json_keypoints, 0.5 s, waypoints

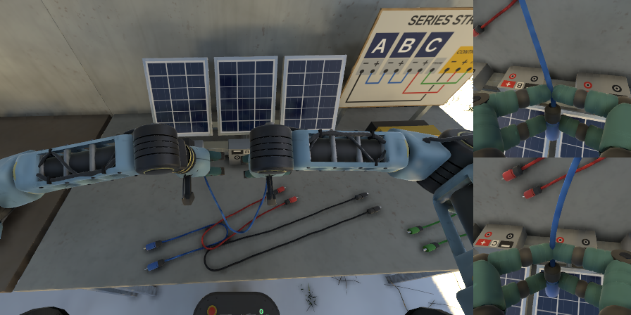R 435 -77 1043, 49 -11 -87, 0 99 -13, 0, tips 19 -4 105, 19 5 106, -19 12 107, -19 -12 107. L 434 83 1043, 48 -20 -86, 5 98 -20, 0, tips 18 7 107, 19 -8 107, -19 -11 107, -19 13 107. Base. Head 0 51. Camera 129 1 1460, 63 0 -77, 0 -100 0
{"right": {"points": [376.5, -63.7, 1146.5, 435.0, -87.4, 1043.9, 434.9, -67.6, 1041.2], "thumb": [18.5, -4.2, 105.3], "index": [18.6, 4.9, 106.2], "middle": [-18.6, 12.1, 107.4], "ring": [-18.6, -11.9, 107.5]}, "left": {"points": [376.8, 106.7, 1145.5, 434.4, 92.6, 1040.7, 433.5, 73.0, 1044.8], "thumb": [18.5, 6.7, 107.3], "index": [18.6, -7.9, 107.0], "middle": [-18.6, -11.4, 107.1], "ring": [-18.6, 12.7, 107.2]}, "base": [0.0, 0.0, 0.000], "head": [0.001, 0.885]}

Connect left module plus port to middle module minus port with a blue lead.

{"right": {"points": [377.1, -64.3, 1146.3, 435.5, -88.0, 1043.7, 435.4, -68.0, 1041.0], "thumb": [18.7, 9.2, 91.5], "index": [18.6, -15.4, 81.5], "middle": [-18.6, -11.9, 81.1], "ring": [-18.6, 12.1, 81.5]}, "left": {"points": [377.5, 106.2, 1145.4, 435.0, 92.1, 1040.6, 434.0, 72.5, 1044.6], "thumb": [18.6, -10.3, 90.0], "index": [18.6, 15.5, 79.9], "middle": [-18.6, 11.5, 81.6], "ring": [-18.6, -11.0, 80.4]}, "base": [-1.4, 20.9, 0.012]}
